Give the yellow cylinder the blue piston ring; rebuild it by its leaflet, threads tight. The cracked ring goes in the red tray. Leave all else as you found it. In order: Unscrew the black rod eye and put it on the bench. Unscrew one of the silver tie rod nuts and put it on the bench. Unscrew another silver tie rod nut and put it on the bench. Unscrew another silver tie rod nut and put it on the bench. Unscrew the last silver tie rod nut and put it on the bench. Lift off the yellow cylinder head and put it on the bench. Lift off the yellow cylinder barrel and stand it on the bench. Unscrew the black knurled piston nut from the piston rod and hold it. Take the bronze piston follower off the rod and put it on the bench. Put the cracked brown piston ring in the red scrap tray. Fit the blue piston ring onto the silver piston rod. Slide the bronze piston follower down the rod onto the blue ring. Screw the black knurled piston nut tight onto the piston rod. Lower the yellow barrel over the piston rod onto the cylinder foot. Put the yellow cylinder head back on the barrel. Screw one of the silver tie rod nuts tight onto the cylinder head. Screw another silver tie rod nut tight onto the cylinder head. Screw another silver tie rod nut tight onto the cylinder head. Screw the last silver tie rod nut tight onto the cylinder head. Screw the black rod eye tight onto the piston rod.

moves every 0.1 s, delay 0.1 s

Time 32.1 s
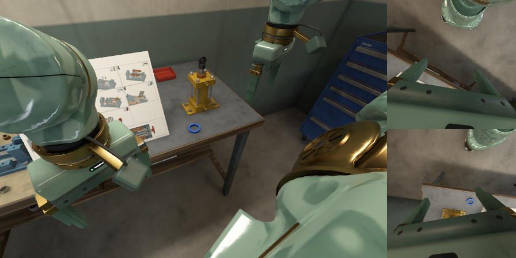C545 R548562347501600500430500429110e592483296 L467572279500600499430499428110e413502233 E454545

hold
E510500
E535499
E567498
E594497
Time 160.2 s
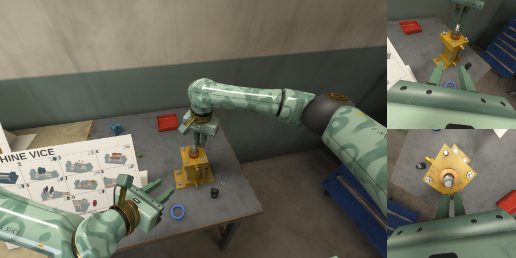C544 R507614348499600501408499539012e572555316 L481614306547550573584499446036e391552273 E487544

R500499499499445500504
R500499499499444501500
R500499499500443501500e499513497
R500499499500444501500
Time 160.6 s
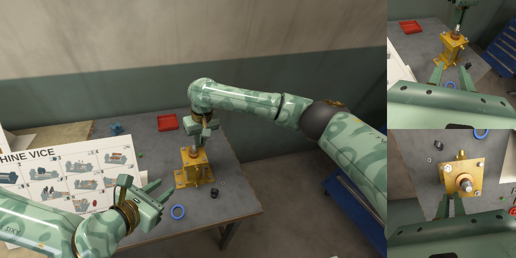C544 R507614347499600500409499458012e572558315 L481614306547550573584499446036e391552273 E487544

R500500498500443500500
R500500498500444500500
R501500498500443500500
R501500498499443501500
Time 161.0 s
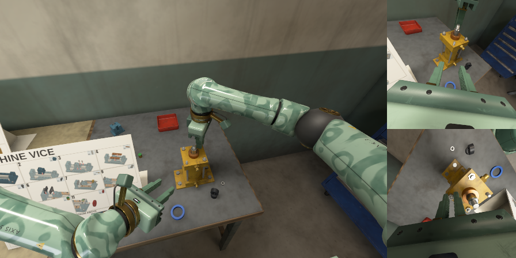C544 R507614347500600500475500403012e571563314 L481614306547550573584499446036e391552273 E487544

R501500498499444500500
R501500498500443500500e496512496
R501500498500444500500
R501500498500443500500
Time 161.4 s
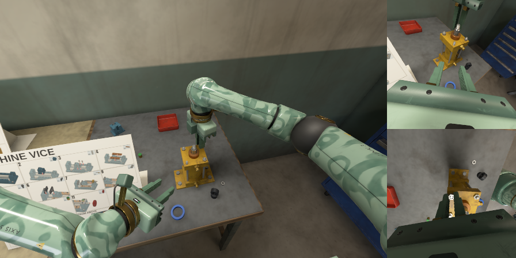C544 R507614348500600500558500418012e569567312 L481614306547550573584499446036e391552273 E487544

R501500498499443501500
R501500498499443501500
R501500498500444500500e496512495
R501500498500444500500
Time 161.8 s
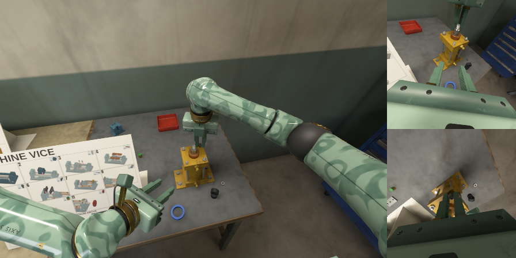C544 R507614348500600500600500493012e568571311 L481614306547550573584499446036e391552273 E487544

R501500498499443500500
R501501498499444501500
R501501497500444501500
R501501497500444500500e494512494
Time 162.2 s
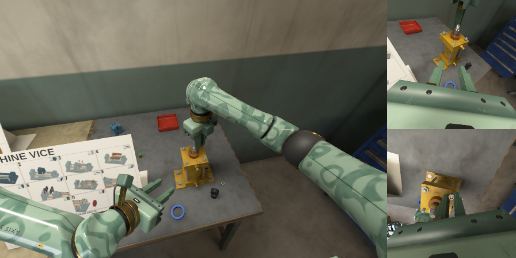C544 R507614348500600501570499572012e566576309 L481614306547550573584499446036e391552273 E487544

R501501497499443500500
R500501497499447500500
R500499498499468500500
R500497498
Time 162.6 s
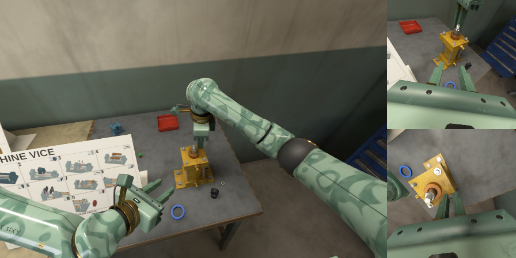C544 R507614348500600502494498600012e563580307 L481614306547550573584499446036e391552273 E487544

hold
R500498498500500500500
hold
R500499498
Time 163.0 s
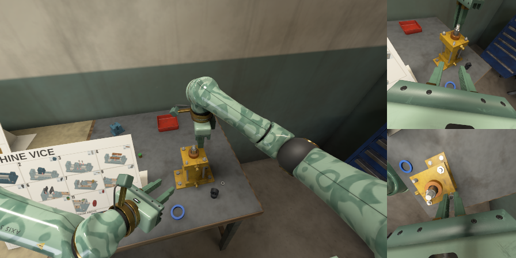C544 R507613348500600502493498600012e563580307 L481614306547550573584499446036e391552273 E487544

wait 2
R501489497500507500500
R503480495500514500500
R509483490500522500500
R513492485500531501500
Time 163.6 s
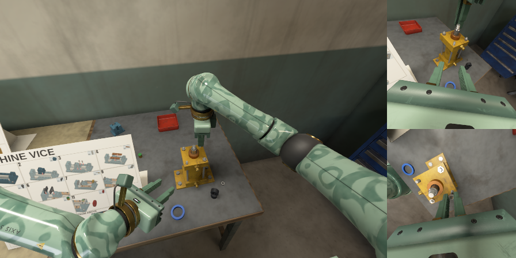C544 R508609347500600502503498600012e566576309 L481614306547550573584499446036e391552273 E487544

R518504480499542501500e530497497
R523513475499550500500e533501492
R523520474499553500500e533503489
R522524474499554500500e531504487
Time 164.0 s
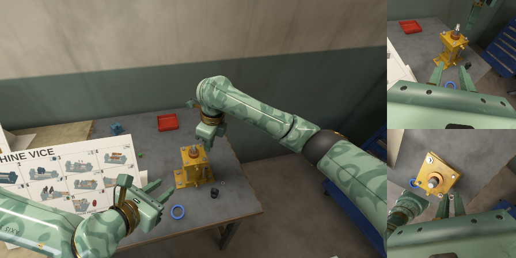C544 R515610338499600502559499581012e579574308 L481614306547550573584499446036e391552273 E487544

R521527476499553500500e528506485
R520528478499554500500e525508483
R518530480500553500500
R516532481500553500500
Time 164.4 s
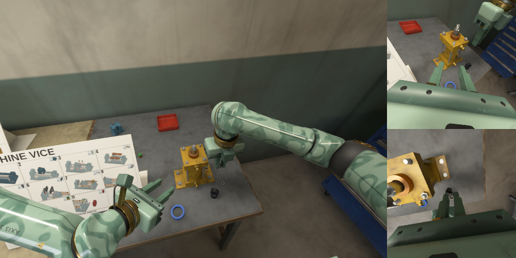C544 R525622327499600501599500510012e591577301 L481614306547550573584499446036e391552273 E487544

R514534483500552500500
R512536486500553500500
R509537490500552501500e506517482
R506536493500549501500
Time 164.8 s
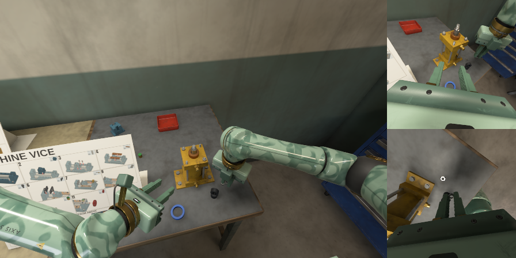C544 R531637320500600501576501435012e598582293 L481614306547550573584499446036e391552273 E487544

R503529496500538500500
R501521499500527500500
R500515499500514500500
R500510499500504500500
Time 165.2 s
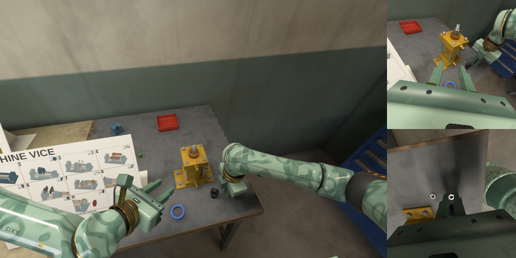C544 R532651319499600501522501403012e597589288 L481614306547550573584499446036e391552273 E487544

R500505499
R500501500
hold
hold
R500501500500500500510
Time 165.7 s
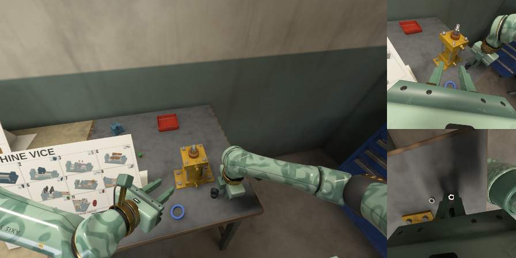C544 R532653319499600501521501402012e597589288 L481614306547550573584499446036e391552274 E487544

R500501500500500500509
hold
hold
R500493500501504500500
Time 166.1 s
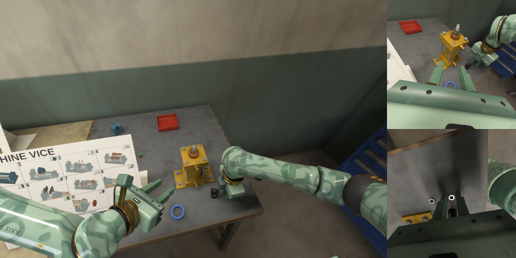C544 R532653319499600501521501402021e597589287 L481614306547550573584499446036e391552273 E487544

R499482500500512500500
R498472501500524501500
R496466502500538501500
R493463504499548500500
